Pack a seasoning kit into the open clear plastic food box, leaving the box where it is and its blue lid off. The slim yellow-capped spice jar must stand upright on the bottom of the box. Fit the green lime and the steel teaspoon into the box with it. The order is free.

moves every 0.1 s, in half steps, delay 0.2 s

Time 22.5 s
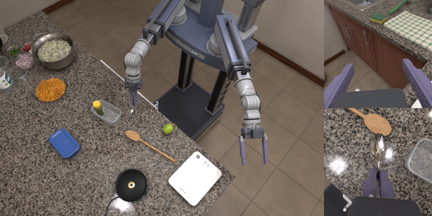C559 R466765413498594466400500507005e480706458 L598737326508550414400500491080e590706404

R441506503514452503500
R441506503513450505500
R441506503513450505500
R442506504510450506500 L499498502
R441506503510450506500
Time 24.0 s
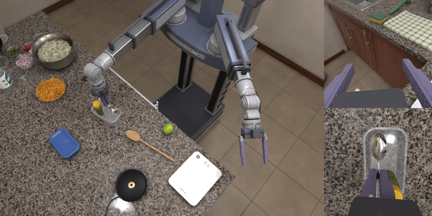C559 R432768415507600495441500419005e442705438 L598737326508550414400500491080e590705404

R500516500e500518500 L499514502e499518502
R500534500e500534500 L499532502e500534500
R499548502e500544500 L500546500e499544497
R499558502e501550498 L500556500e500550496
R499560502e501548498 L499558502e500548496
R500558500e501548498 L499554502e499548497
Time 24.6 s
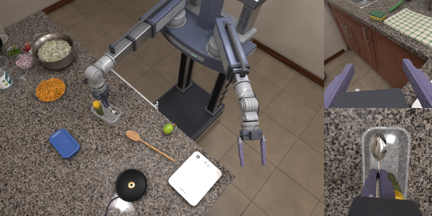C559 R432774415507600495441500419005e442711438 L598743326508550414400500491080e590711405

R500556500e500548500 L499548502e498548499
R500546500e497546501 L500538500e498546503
R499528502e497530501 Le498530503
Re497512501 L499504502
hold
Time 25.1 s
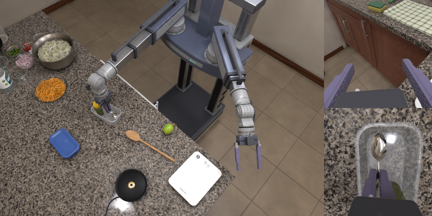C559 R432786414507600495441500419005e443724438 L598756326508551414400500491080e590724404

hold
hold
R500500500500498500510
R500500500500498500508
hold
hold
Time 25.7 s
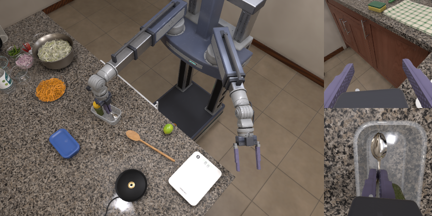C559 R432788415507600495442500419005e442725438 L598757326508550414400500491080e590725405

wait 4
R499496502 L500494500
R499484502e499486502 L500484500e500486500
R499468502e499468502 L499466502e500468500
R499452502e499458502 L499450502e499458502
R499446502e499452502 L499444502e498452503
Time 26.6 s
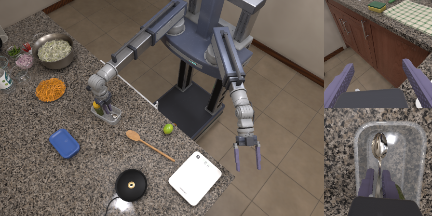C559 R432787415507600495442500419013e442724438 L598756325508550414400500491080e590724404

R500448500e500452500 L499448502e500452500
R500460500e500462500 L499462502e500462500
L500478500
hold
hold
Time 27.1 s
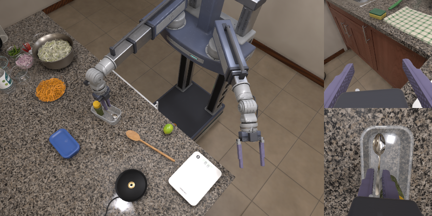C559 R432775415507600495442500419013e442713438 L597744326508550414400500491080e590713405

L499498502
hold
hold
R527496497496514495500
R558496492493530492500
R591492485490544490500
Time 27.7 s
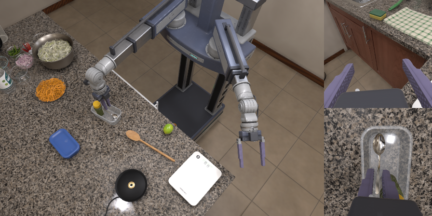C559 R432775414507600495441500419013e442712438 L598744326508550414400500491080e590712405

R608490481486552488540
R616490479483558486540
R613488479482558487540
R614488478481558489540
R614486478480558491540
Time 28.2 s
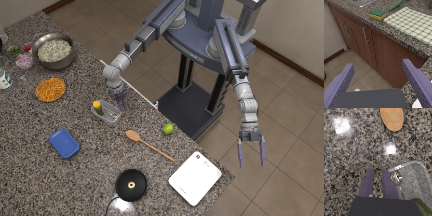C559 R457773410512597480414500450014e459712443 L598744326508550414400500491080e590712404

R611484478478558494540
R610482480477560496540
R609480479476560498535
R606478480478558499500
R605478482478558502500
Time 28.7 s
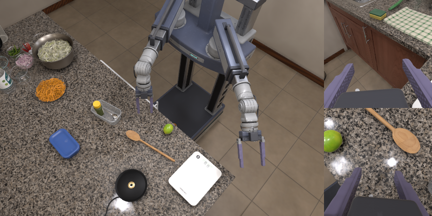C559 R485769404500591460400500499058e489712452 L598744326508550414400500490080e590712404

R605476482479558504500
R594478485481552505500
R579480487484544504500
R558484492488534505500
R540488495491524504500
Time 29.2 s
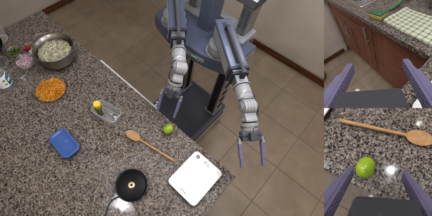C559 R511764399475583450411499545080e522712455 L598744326508550414400500490080e590712404

R520494498
R507498499497504501500
hold
hold
hold
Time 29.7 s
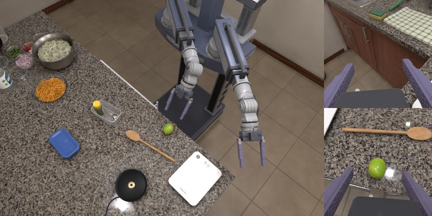C559 R518762398465580451418500557080e536712453 L598744326508550414400500491080e590712404

R497502501 L499502502
R497514501e500516500 L499512502e499516502
R497530501e500530500 L499526502e499530502
R497544501e499542497 L497542501e498542499
R499556502e496548495 L497554501e499548497
R499560502e497548494 L497558501e499548495
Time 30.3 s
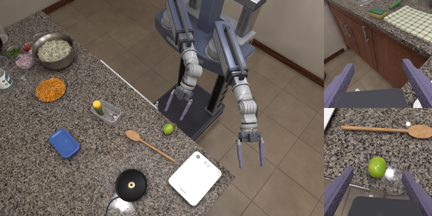C559 R518766398465580451418500557080e536715453 L598748326508550414400500491080e590715405

R499556502e499548495 L499554502e499548497
R497556501e498548496 L499554502e499548497
R497554501e499548497 L499550502e498548499
R497554501e499548497 L497550501e498548499
R499554502e500548500 L497550501e498548499
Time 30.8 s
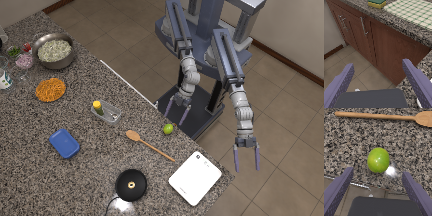C559 R518779398466581452418500557080e535728453 L598761326508552415400500491080e590728404

R499548502e502548501 L497544501e499548502
R499536502e504542505 L499532502e500542504
Re502524504 L499516502
hold
hold
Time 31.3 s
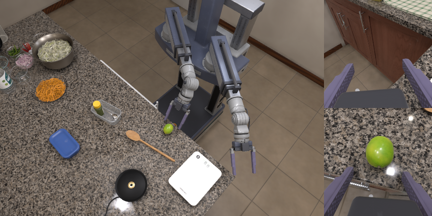C559 R518790398465580450418500557080e536740453 L598772326508550414400500491080e590740404

hold
hold
R489500487501500498488
R480500475
R472500464
R472500464
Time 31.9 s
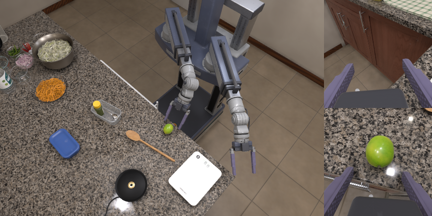C559 R518790397465580450418500557080e535740453 L598772326508550414400500491080e590740405

R478498469500500500481
R482498478
R490498490
hold
hold
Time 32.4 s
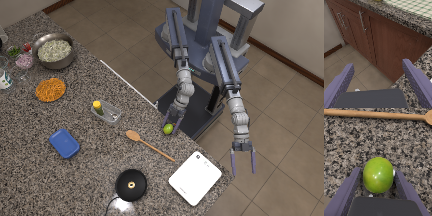C559 R512791389466580451418500557056e531740445 L598772326508550414400500491080e590740405

R499498502500500500460
R499498502500500500460
R499498502500500500460
R499498502500500500490
R499498502500500500490
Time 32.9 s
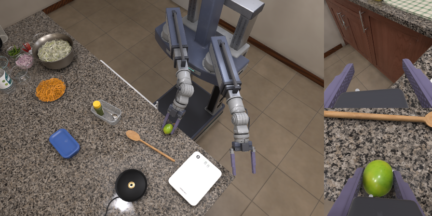C559 R512791388466580451418500557046e530740444 L598772326508550414400500491080e590740405

R497498501500500500490
R498498499500500500490
hold
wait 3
R499494502 L497492501
R499484502e499486502 L497482501e498486499
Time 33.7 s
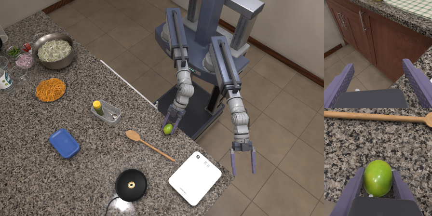C559 R512791388466580451418500557044e531740444 L598772326508550414400500491080e590740405

R499466502e499468502 L499464502e500468500
R499450502e501456503 L499450502e499456502
R499438502e503450506 L499438502e500450504
R499436502e504452509 L497434501e500452504
R497440501e501452505 L499438502e498452503
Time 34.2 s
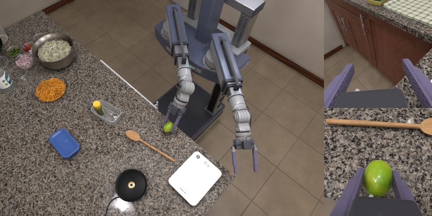C559 R512784388465580451418500557044e531735444 L598765326508550414400500491080e590735405

R497442501e501452503 L499442502e499452502
R499444502e499452502 L499446502e500452500
R499448502e500452500 L497450501e499452497
R499458502e497456494 L498460499e500456496
R497476501 L498476499
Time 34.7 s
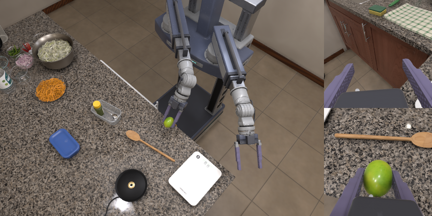C559 R512771388465579450418500557044e531722445 L598752326508549413400500491080e590722405

hold
hold
hold
hold
R471498506501500498500
R441500515
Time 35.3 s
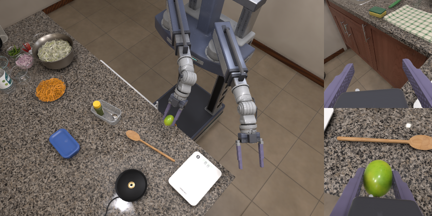C559 R512767388466580451418500557044e531717444 L598748325508550414400500491080e590717404

R409502522502498497500
R392506524504496498500
R382506525504496498500
R381506527504496498500
R381504527504498498500
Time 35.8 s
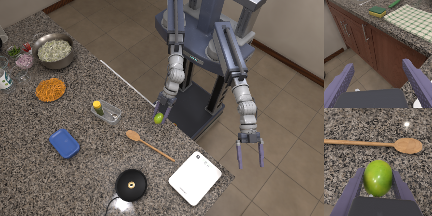C559 R496767392468582452417501556044e517716447 L598748326508550414400500491080e590716404

R381504527504498498500
R381504527504498500500
R381504527504496500500
R381504527504496498500
R384506526504496498500
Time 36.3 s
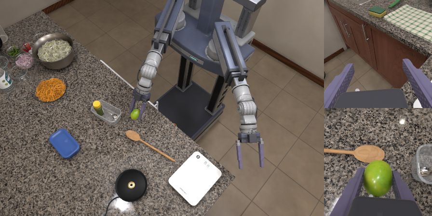C559 R467769399472584454416501554044e492716451 L598748325508550414400500491080e590716404

R397504524504498498500
R410504520503498499500
R431502516503500499500
R452502512502500501500
R474500506
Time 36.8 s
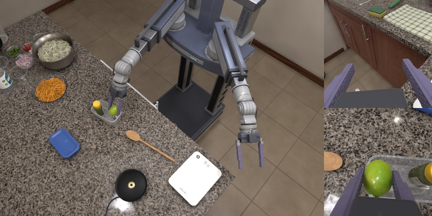C559 R440770405475586456414501551044e468716454 L598748326508550414400500491080e590716404

hold
R499500502500500500500
hold
hold
R499504502 L499502502
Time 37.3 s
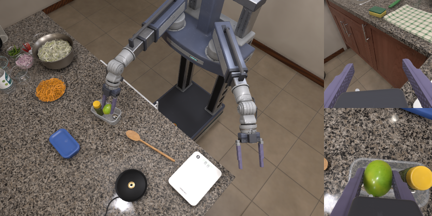C559 R433771406475587457414500551044e462716454 L598748326508550414400500491080e590716404

R499516502e499518502 L499514502e499518502
R500534500e500534500 L499532502e499534502
R500548500e499544497 L499548502e498544499
R500556500e496548495 L499556502e499548497
R499556502e496548495 L500554500e499548497
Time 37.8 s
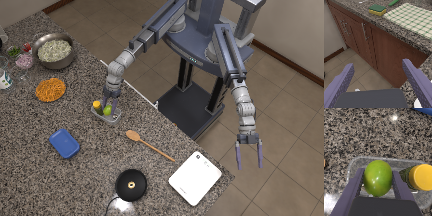C559 R433775406475587457414500551044e462720454 L598752326508550414400500491080e590720404

R499552502e498548499 L500548500e500548500
R499538502e501544505 L499534502e498544503
R499520502e501524505 L499518502e498524503
L499502502
hold
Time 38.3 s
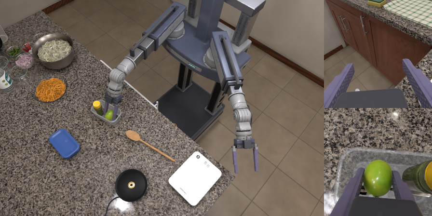C559 R433787406475587457414500551044e462732454 L598764326508550414400500491080e590732404

hold
R500498500
hold
R500498500500500500510
R499498502500500500508
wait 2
